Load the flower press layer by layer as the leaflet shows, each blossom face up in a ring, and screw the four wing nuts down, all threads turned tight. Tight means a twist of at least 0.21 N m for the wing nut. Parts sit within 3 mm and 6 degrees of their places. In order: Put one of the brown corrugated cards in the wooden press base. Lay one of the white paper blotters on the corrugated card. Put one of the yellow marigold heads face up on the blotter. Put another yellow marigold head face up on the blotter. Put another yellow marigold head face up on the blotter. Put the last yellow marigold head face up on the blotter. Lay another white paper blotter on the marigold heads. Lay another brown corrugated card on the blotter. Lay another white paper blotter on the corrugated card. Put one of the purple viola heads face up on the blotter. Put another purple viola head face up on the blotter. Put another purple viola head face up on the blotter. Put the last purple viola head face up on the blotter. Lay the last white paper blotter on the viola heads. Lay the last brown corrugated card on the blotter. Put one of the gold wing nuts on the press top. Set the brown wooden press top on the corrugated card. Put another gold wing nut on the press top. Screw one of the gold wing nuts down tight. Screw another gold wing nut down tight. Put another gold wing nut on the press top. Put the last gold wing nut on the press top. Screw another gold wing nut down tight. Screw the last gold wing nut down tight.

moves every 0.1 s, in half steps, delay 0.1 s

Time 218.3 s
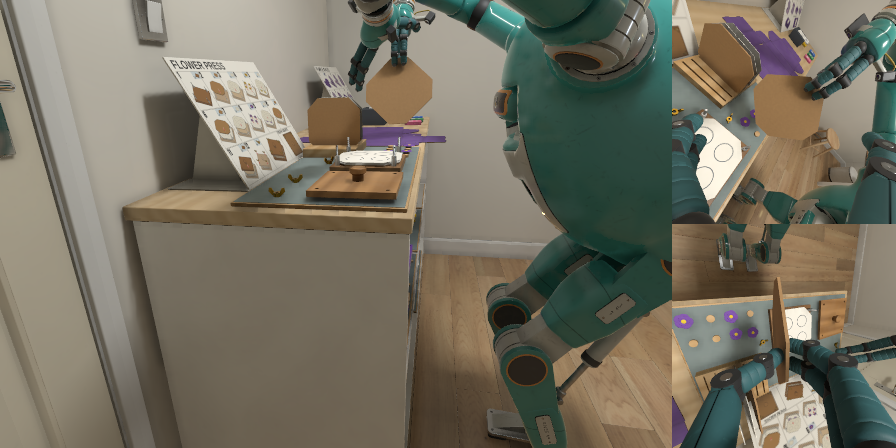C520 R541494527489587451480450416000t500492645i512510647m488508647e610461592 L528493494519550584577439519126t500591635i512411637m488410636e524458371

R500500500t500505499m500495498
hold
hold
hold
L502506510501500499500
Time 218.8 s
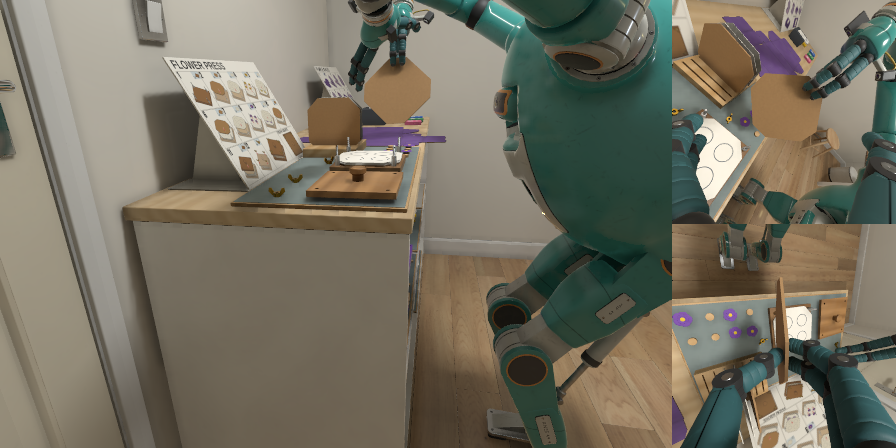C520 R541494526489587451481450415000t500492646i512510647m488508647e610461592 L528493494519550585577439519126t500591635i512411637m488410636e524458371

L503512520504502499500
L506520531508502497500
L508524541510504496500
L508528547511504494500
L506530548513504496500
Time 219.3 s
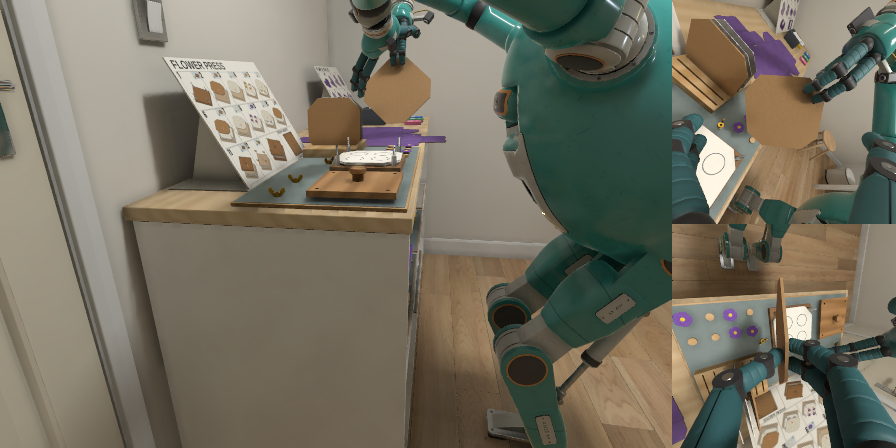C520 R541494526489587451481450415000t500492646i512510647m488508647e610461592 L530497502523544587575435513126t500591635i512411637m488410636e518464379

L508530547513504496500
L508528544511502494500
L505520535510502496500
L505514524
L503506511503500500500
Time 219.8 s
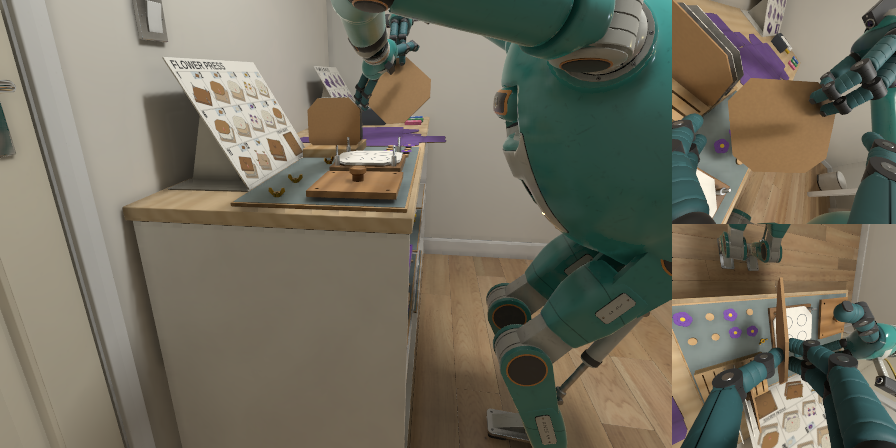C520 R541494527489587451481450415000t500492646i512510647m488508647e610461592 L531504513527534590573432504126t500591635i512411637m488410636e513474388

hold
L500500500
hold
hold
hold
L504504510496500501500
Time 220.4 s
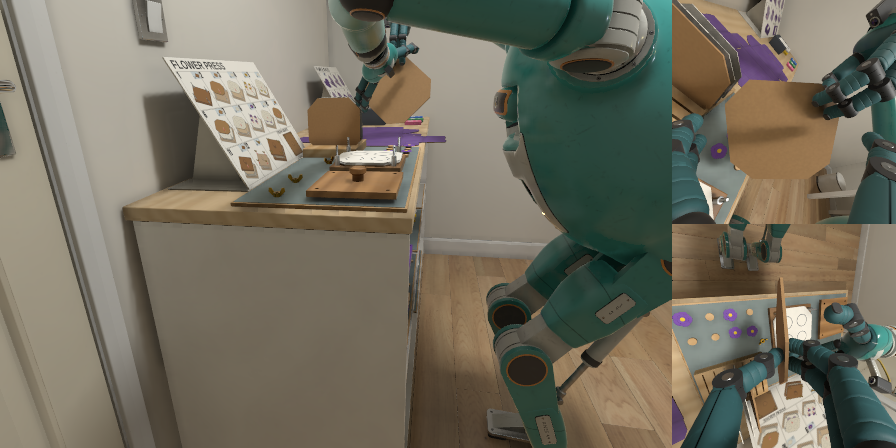C520 R541494526489587451481450415000t500492646i512510647m488508647e610461592 L532505514527534590573432504126t500591635i512411637m488410636e513474388

L507510521493502502500
L509514531492502503500
L510516535492502503500
L510512530
L506508517
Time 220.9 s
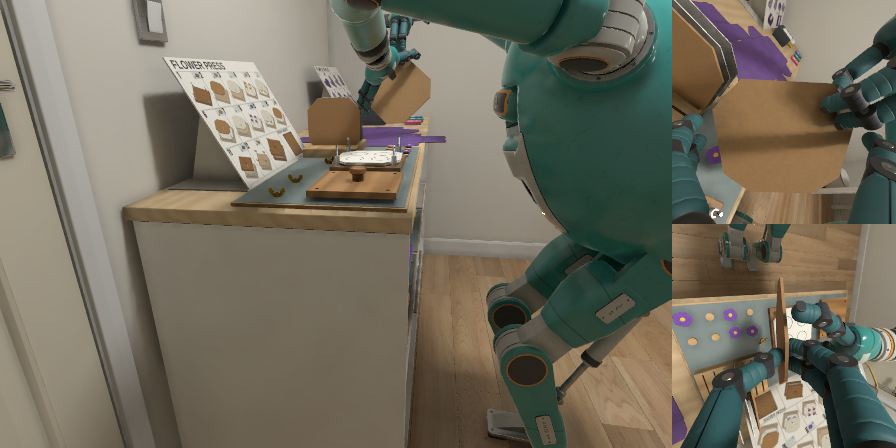C520 R541494527489587451481450415000t500492646i512510647m488508647e610461592 L534508522528540587574433507126t500591635i512411637m488410636e512470398

L503504508
hold
L500500500
hold
Lt500497503i500504503m500503503
Lt500489508i500512508m500511508
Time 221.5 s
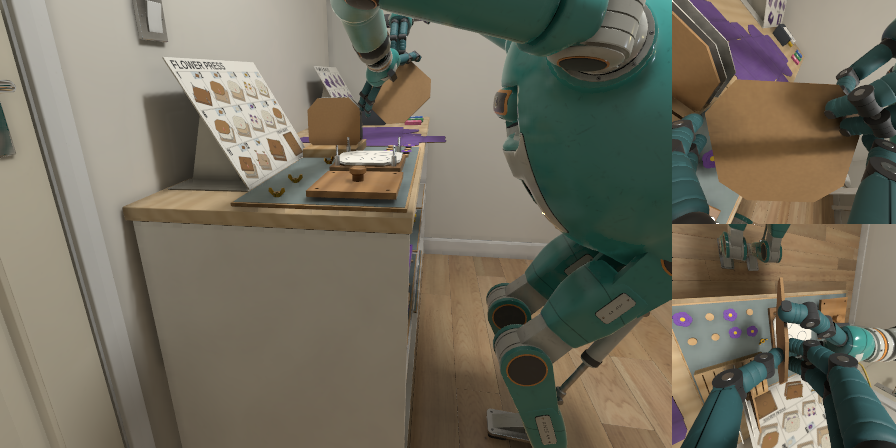C520 R541494526489587451481450415000t500492646i512510647m488508647e610461592 L534509523528540587574433507126t500590636i512411637m488411637e512469399

Lt500488508i500512508m500512508
Lt500497502i500502501m500503502
Lt500497501i500501500m500500499
hold
Lt500495503i500504502m500503502
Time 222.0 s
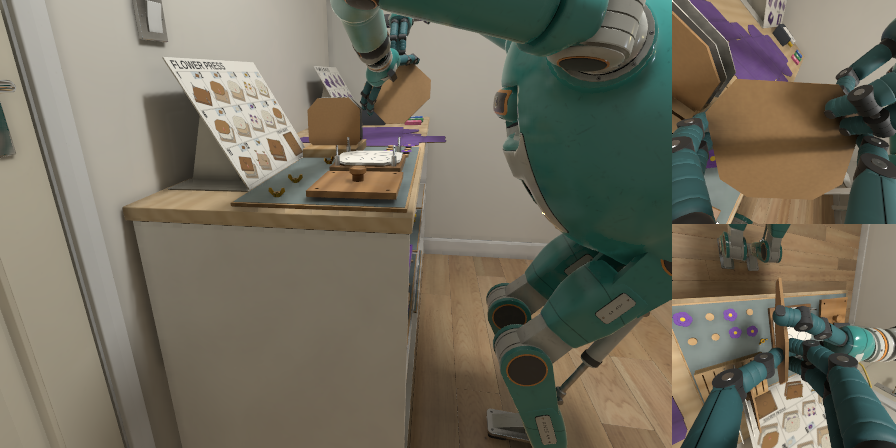C520 R541494527489587451481450415000t500492646i512510647m488508647e610461592 L534509523528540587574433507126t500584640i512417641m488417641e512469399

Lm500504502
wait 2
Rt500504498i500498499m500497499
Rt500501500i500499500m500499500
Rt500499500i500501500m500501500
Rt500498500i500502500m500502500
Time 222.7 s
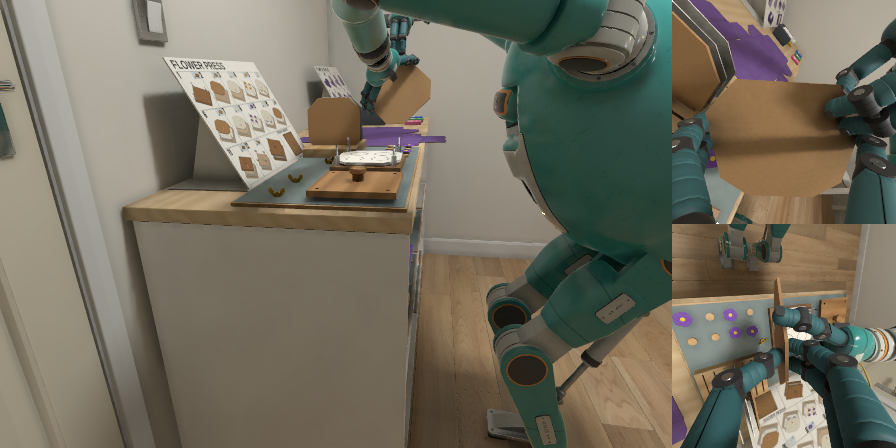C520 R541494527489587451481450415001t500491647i512510647m488509647e610461592 L534509523528540587574433507126t500584641i512417641m488417641e512469399

Rt500497500i500504500m500503500
Rt500496500i500505500m500504500
Rt500492499i500506500m500506499
Rt500494499i500503500
hold
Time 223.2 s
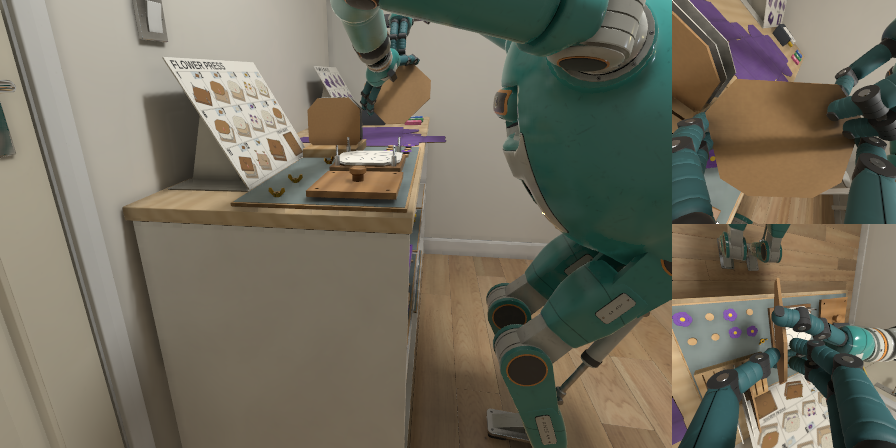C520 R541494526489587451481450416013t500484646i512516647m488514647e610461592 L534509523528540587574433507126t500584641i512417641m488417641e512469399

Rt500499500
R500498500
R500490506
R503480511
R505470521
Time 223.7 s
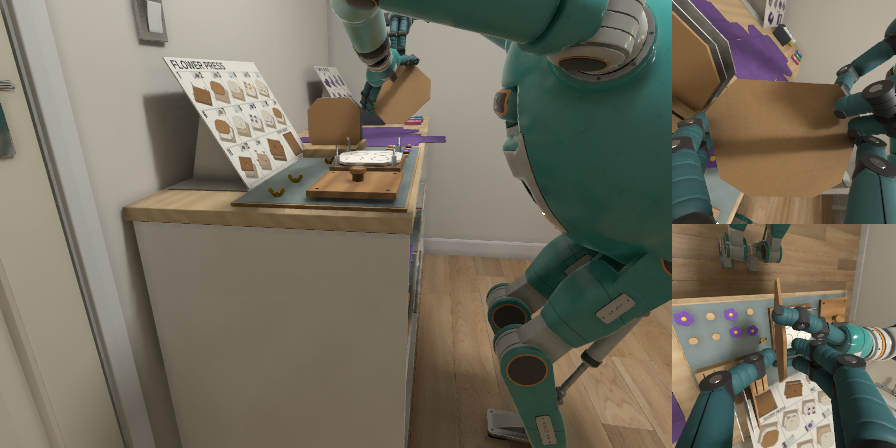C520 R541492528489587451481450416017t500482646i512516647m488516646e610461592 L534509523528540587574433507126t500584641i512417641m488417641e512469399

R505466530
R503476540 L503504497
R504488548 L506508491500500503500
R505494555 L505512486496506510500
R504498557 L502514477489512520500
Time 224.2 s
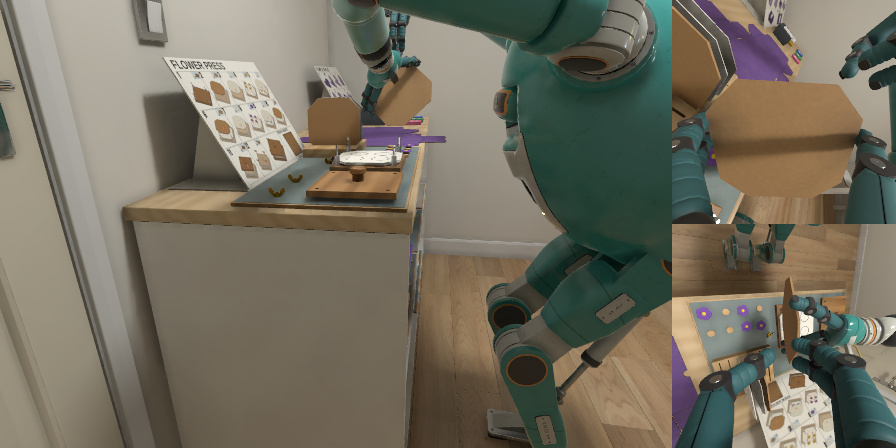C520 R542486539489587451481450416017t500482646i512516647m488516646e614462593 L535510521528542586577436506126t500584641i512417641m488417641e512469398

R502500547 L495514470482520530500e510466496
R502500533 L491514463477526541500e514454500
R500500517 L488514461474530547500
R500500506 L485514461471530550500
L482514461470530549500
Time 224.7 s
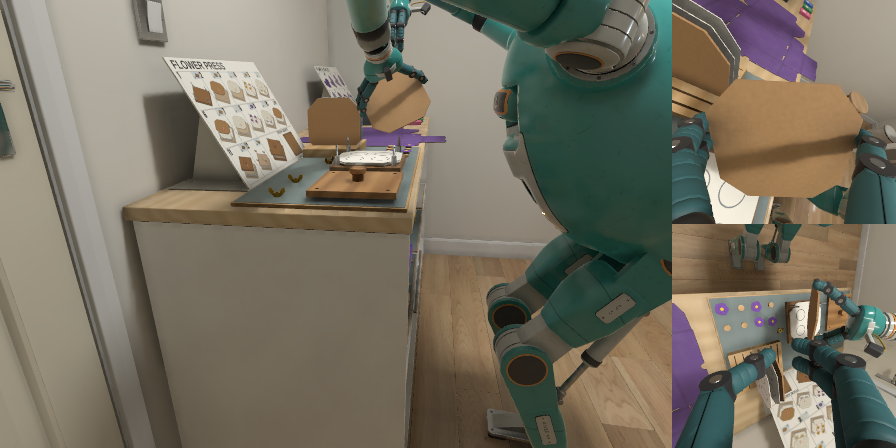C520 R542486547489587451481450416017t500482646i512516647m488516646e616463594 L533515510525569568595470496126t500584641i512417641m488417641e516457399

L484516462468530547500
L480524464462528542500
L473530468455522535500t500496501i500504502m500504502e519460552
L466540472448512525500e518470573
L463548478447506518500e514486586
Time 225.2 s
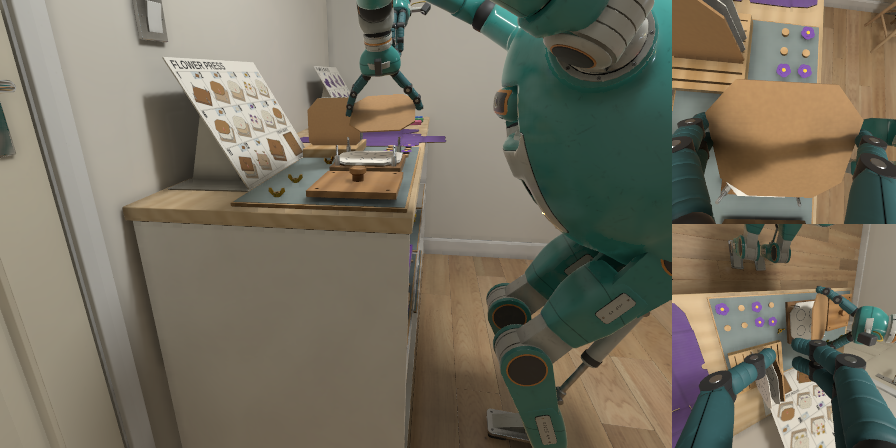C520 R543486547489587451481450415017t500482646i512516647m488516646e616463594 L525523500508595531598499479126t500584640i512417642m488418641e520447410

L466550484451502513500
L476544488461500509500
L487532493475500506500
L496520499487500504500
L500510500494500503500
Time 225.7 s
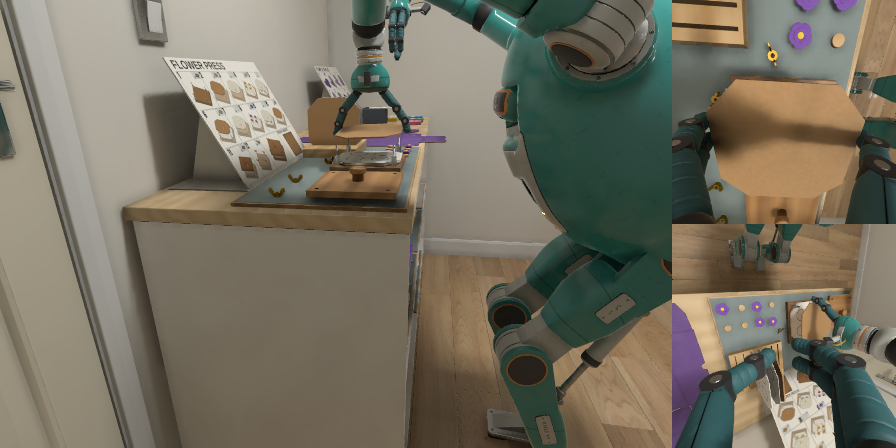C520 R543486547489587451481450415017t500482646i512516647m488516646e616463594 L519533496501600501597500478126t500584640i512418642m488418642e522449426

L500504500
hold
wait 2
L499506499499500501500
L497512497496500501500
L497520497493500502500
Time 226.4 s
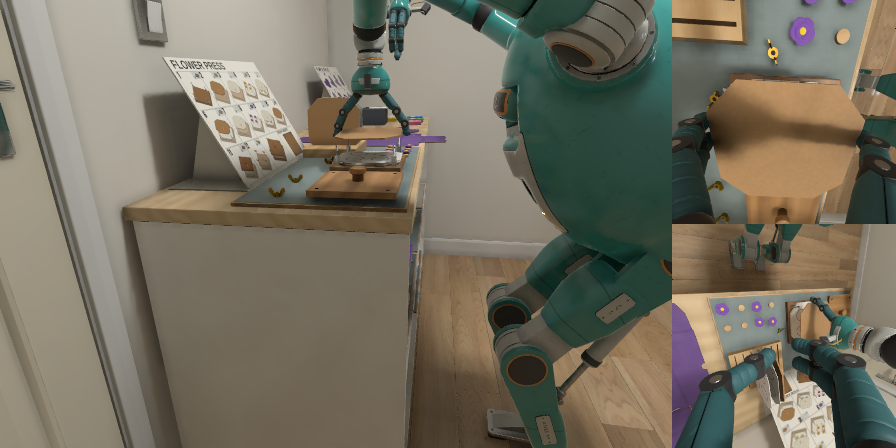C520 R543486547489587451481450415017t500482646i512516647m488516646e616463594 L519534496499600499597500478126t500584640i512418642m488418642e523450428

L497526497
L499536499496500501500
L499542499499500501500
L500536500
L500524500e500506508
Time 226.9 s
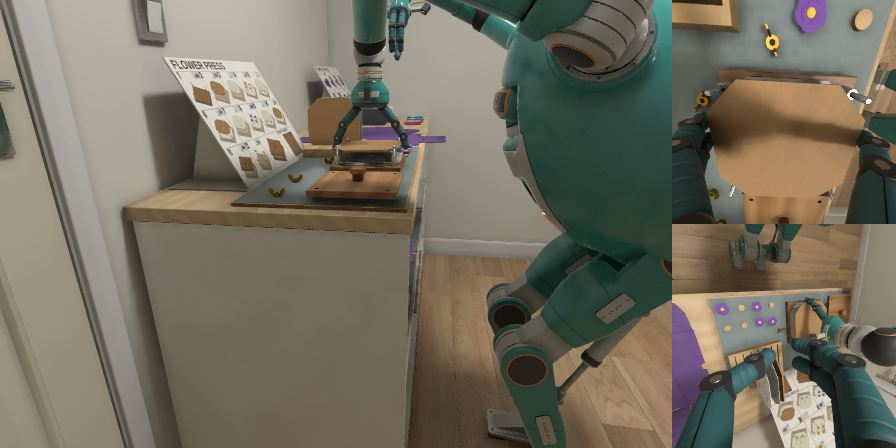C520 R543486547489587451481450415017t500482646i512516647m488516646e616463594 L518543495498600495597501478126t500584640i512418642m488418642e521454431

L500512500
hold
hold
hold
L500500500504500499500
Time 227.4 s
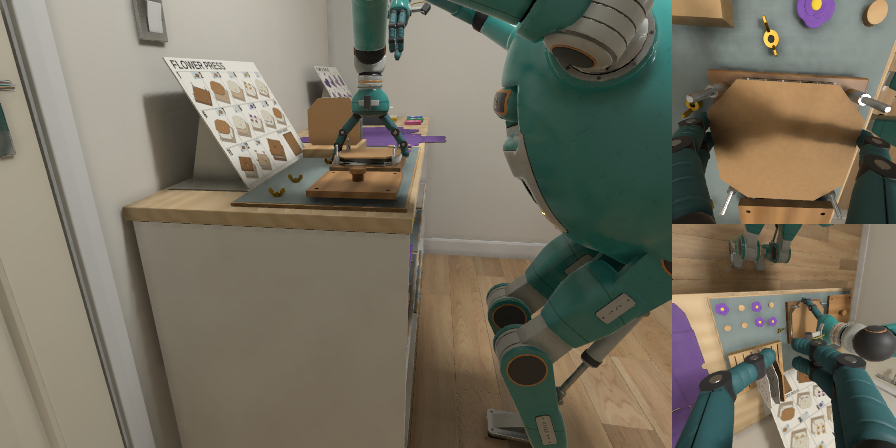C520 R543486547489587451481450415017t500482646i512516647m488516646e616463594 L518545496498600496597501478126t500584640i512418642m488418642e522454432

L499498499507500498500
L500498497507500498500t500496503i500502501
L499500499507500498500
hold
hold
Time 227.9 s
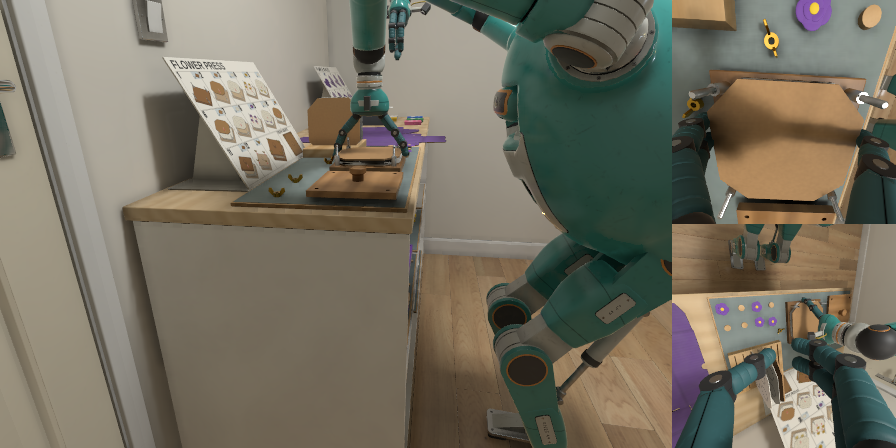C520 R543486547489587451481450415017t500482646i512516647m488516646e616463594 L518545495500600501597501478126t500585640i512418642m488418642e520454428

L500498500
hold
hold
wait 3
R501500501
R500502503
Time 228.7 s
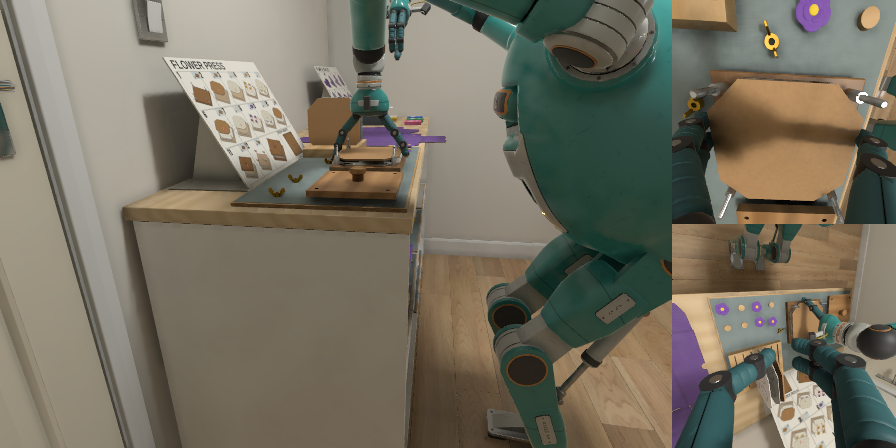C520 R543486547489587451481450415017t500482646i512516647m488516646e616463594 L518545495500600501597501478126t500585640i512418642m488418642e520454428

R500502506501502499500
R500500506
R502500507501502501500
R503500508501504501500
R502500510503504500500
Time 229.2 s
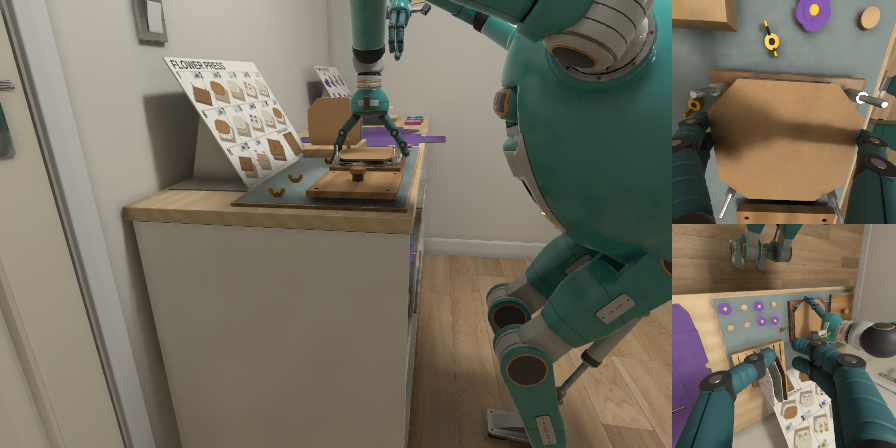C520 R543486549488587453479451415017t500482646i512516647m488516646e618463594 L518545495500600501597501478126t500585640i512418642m488418642e520454428

R500502511
R500502511501504501500
R502502513501504501500
R503502514503504500500
R502502516503506500500
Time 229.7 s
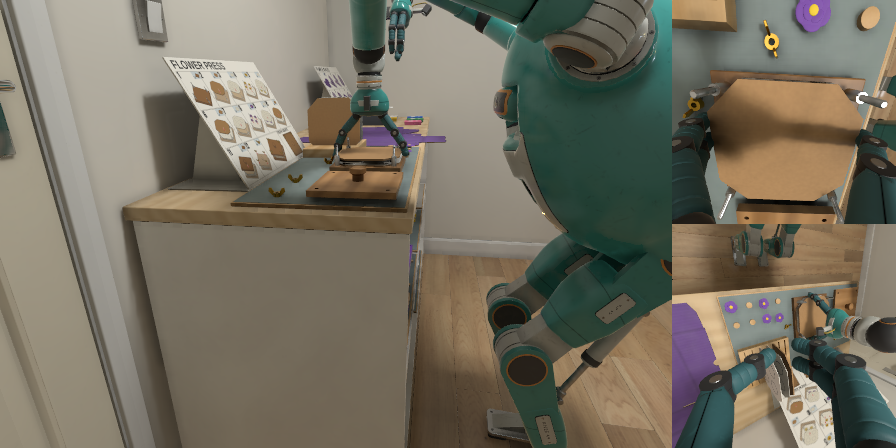C520 R543487552486588455476453415017t500482646i512516647m488516646e619464595 L518545495500600501597501478126t500585640i512418642m488418642e520454428

R502502516501506501500
R502504516501504501500
R502504516501504501500
R503504517500506500500
R502506518500506500500
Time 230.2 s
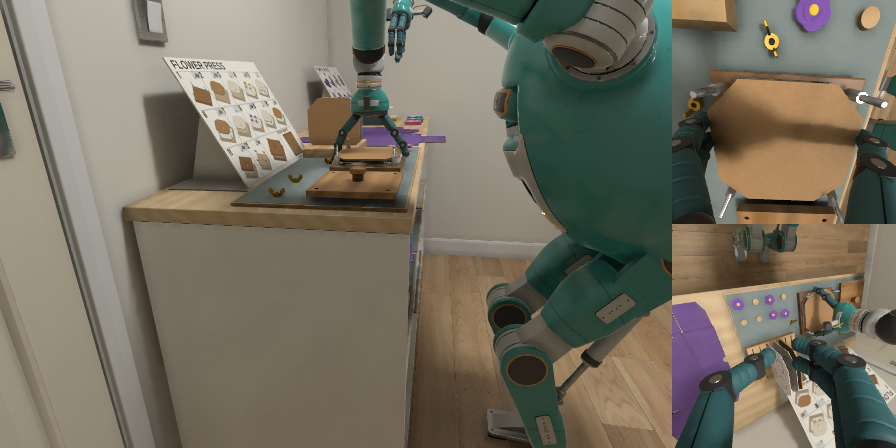C520 R544487557483588456472453416017t500482646i512516647m488516646e622465596 L518545495500600501597501478126t500585640i512418642m488418642e520454428

R500506517500504500500
R499506516500504500500
R499508516500504500500e504512507
R499508516500504500500e506508506
R499508513499504501500e507506504
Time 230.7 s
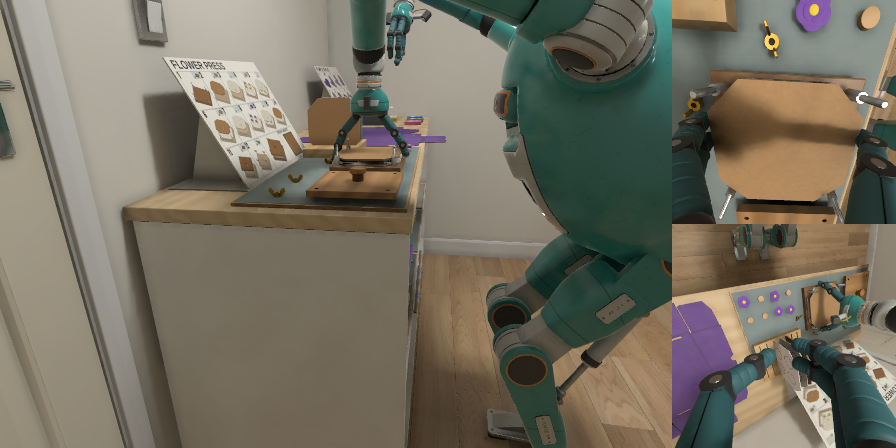C520 R544490561481588457469453417017t500482646i512516647m488516646e623467596 L518545495500600501597501478126t500585640i512418642m488418642e520455428

R497508511497504500500e504506504
R496514510e499510504
R493512507499502499500e489528511
R492510506497502500500e486528512
R489514503e480530512
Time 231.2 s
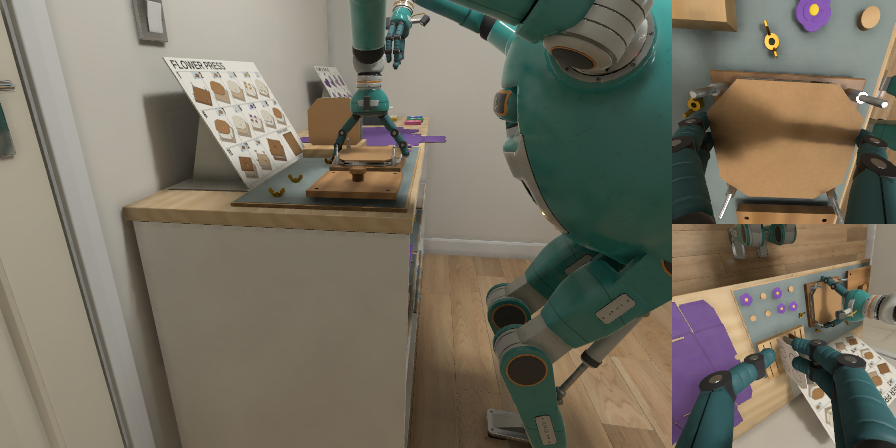C520 R543491564479588456467452419017t500482646i512516647m488516646e624470597 L518545495500600501597501478126t500585640i512418642m488418642e520454428

R484520499496500499500e476530510
R482520496497498497500e473524507
R483514495497498497500e476514505
R486510492499498499500e480510503
R486510492499496499500e479508502
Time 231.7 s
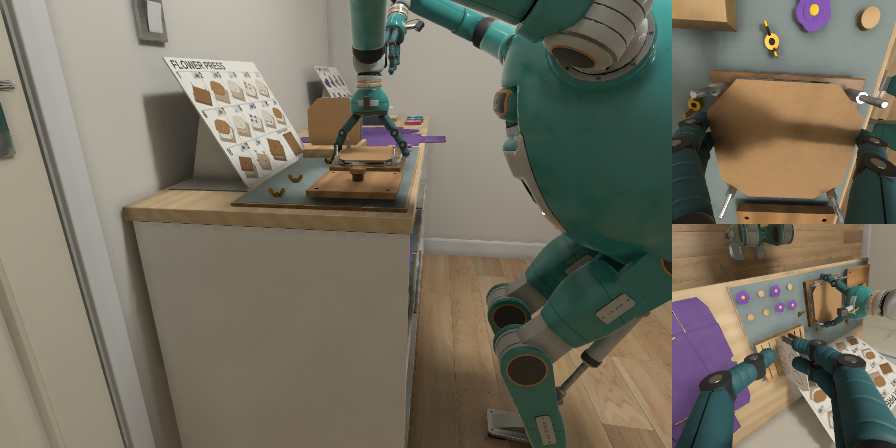C520 R539495563481587454467450420017t500482646i512516647m488516646e618475599 L518545495500600501597501478126t500585640i512418642m488418642e520454428

R486510489500496497500e477504500
R484508487500496497500e477504500
R484506485501494499500e476500499
R484504485501494499500e475496498
R486504483503494497500e477496498
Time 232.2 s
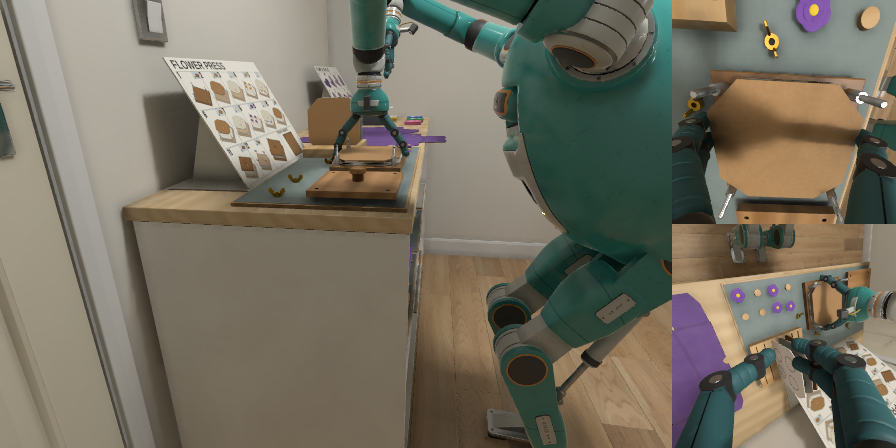C520 R535497560486587454470452418017t500482646i512516647m488516646e611476599 L518545495500600501597501478126t500585640i512418642m488418642e520454428

R486502483504496499500e476492496
R486502483504494499500e479492496
R487500482506494497500e477488495
R488498483506494497500e480488495
R490498485507494498500e482484493
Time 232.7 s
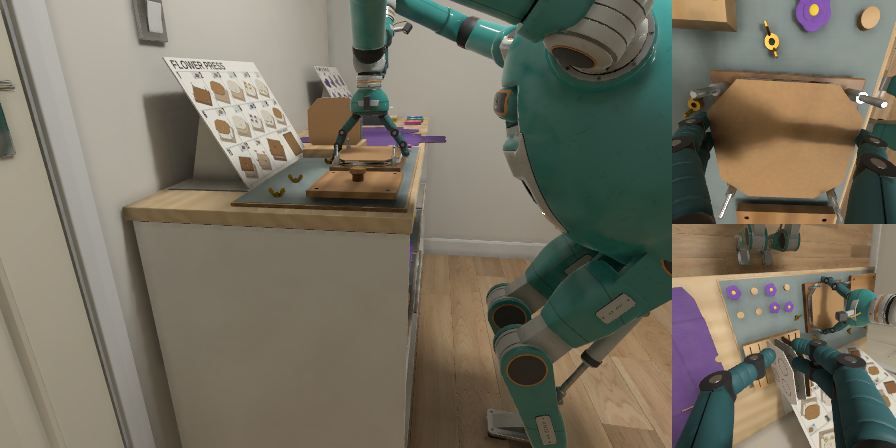C520 R532498555490590457473456414017t500482646i512516647m488516646e605473598 L518545495500600501597501478126t500585640i512418642m488418642e520454428

R490498485507496498500e480480492
R490494485507496498500e480482492
R493494487507496498500e483482492
R493496490508496500500e486480492
R494494492508496500500e489480492
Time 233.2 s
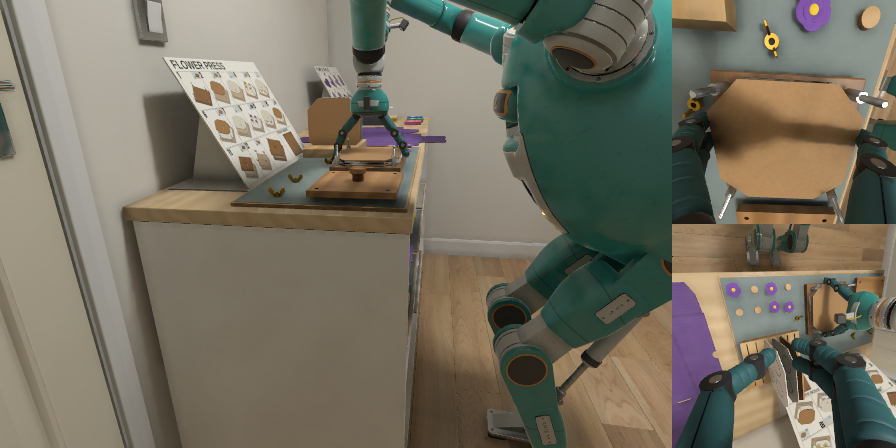C520 R530497552493593463476463410017t500482646i512516647m488516646e600468596 L518545495500600501597501478126t500585640i512418642m488418642e520454428

R496494490508498500500e489480492
R497494492508498497500e489482492
R497492494507498498500e491480492
R496492496508498500500e494480492
R497492497508498500500e497478492
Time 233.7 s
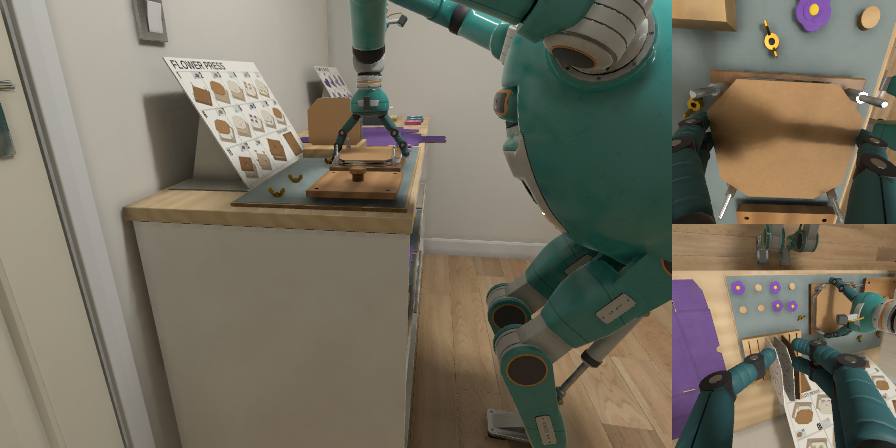C520 R528495550495595470478470407017t500482646i512516647m488516646e597462593 L518545495500600501597501478126t500585640i512418642m488418642e520454428

R500492497508500500500e498482493
R499492499506500500500e498484493
R499494499506500500500e497486494
R499494499506500500500e497486494
R500494500506500500500e500486494
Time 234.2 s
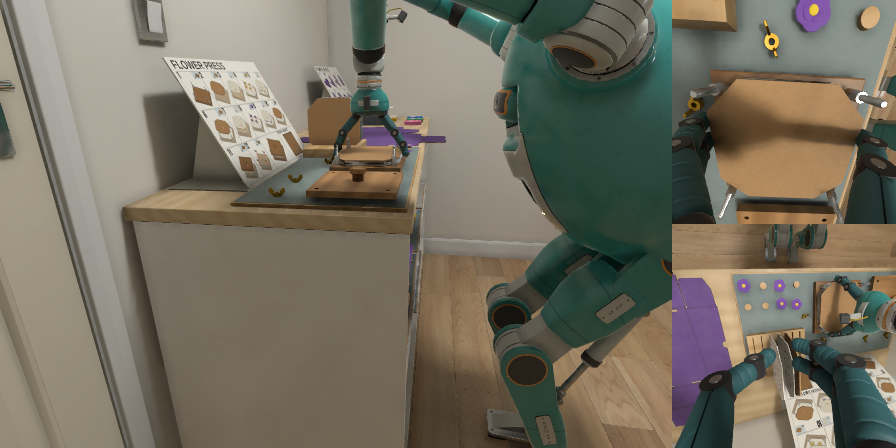C520 R528493550495597476478476406017t500482646i512516647m488516646e597458591 L518545495500600501597501478126t500585640i512418642m488418642e520454428

R500496500e500488494
R500496500503500500500
R500496500503500500500
R500498500503500500500
R500498500
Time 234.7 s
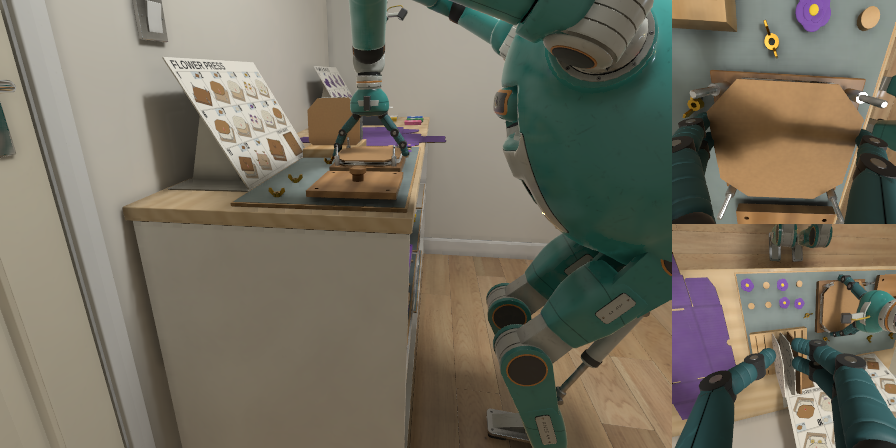C520 R528492550495598479478479405017t500482646i512516647m488516646e597456591 L518545495500600501597501478126t500585640i512418642m488418642e520454428

hold
hold
hold
R490500502510500498500t500502499i500498499m500499500
R477504503518500495500t500505498i500496499m500497499
R459512505524500495500t500502500i500499500m500499500e452480472
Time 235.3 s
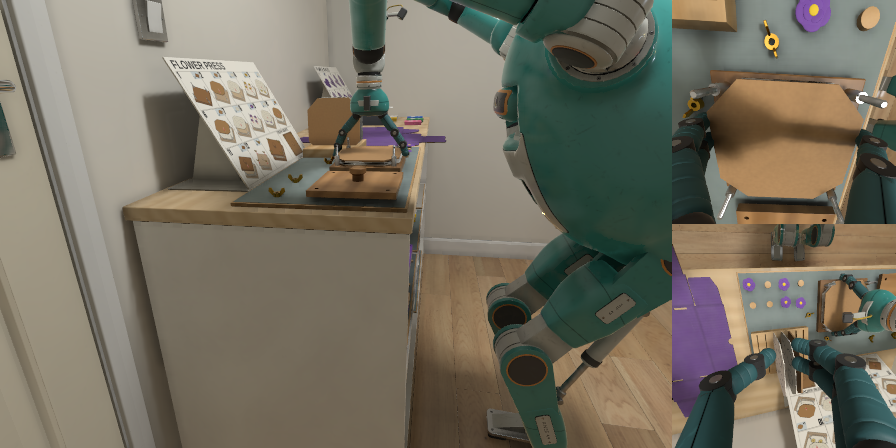C520 R527492550496599484478484404015t500483645i512515646m488516646e593455589 L518545495500600501597501478126t500584640i512418642m488418642e520454428

R442520511525500494500t500503499i500498499m500498499
R430532515520500497500t500503499i500498499
R422542517510500498500t500501500i500500501m500500501
R428544517t500502500i500499500m500499500
R441538515501498501500i500498500m500498500
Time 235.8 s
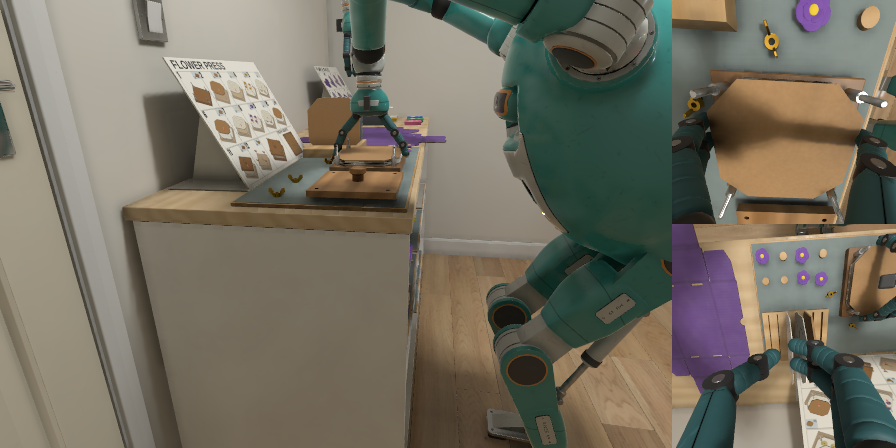C520 R509500554501600499477500403009t500487644i512513646m488514646e576455581 L518545495500600501597501478126t500585640i512418642m488418642e520454428

R461528509t500498501i500501500m500500501
R479518505501500501500t500497501e487500490
R490508502
hold
hold
